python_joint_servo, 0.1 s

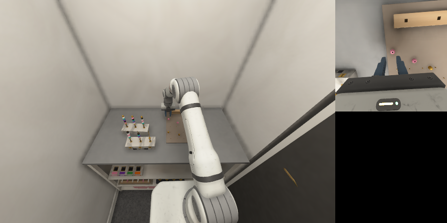R joints -11 52 80 0 48 11, 689 125 926, 0 0 -100, 0 -100 0, 27. Torso joints 581. Base. Camera 7 148 1617, 72 -2 -69, -3 -100 0
arm.servo_j([-0.196, 0.908, 1.390, 0.001, 0.841, 0.192])
arm.gripper.move(0.027)
torso.move(0.581)
base.move(0.000, 0.000, 0.000)

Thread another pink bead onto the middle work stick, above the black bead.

arm.servo_j([-0.187, 0.941, 1.372, -0.003, 0.821, 0.186])
